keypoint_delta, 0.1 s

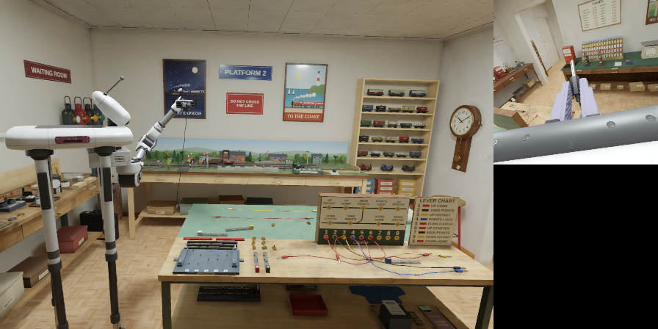R -357 -2 1752, 39 8 -92, -92 1 -39, 14. Base. Camera 766, 1 20 98, 100 -3 0

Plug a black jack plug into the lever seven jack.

R500500500488500494513500504 B472463501
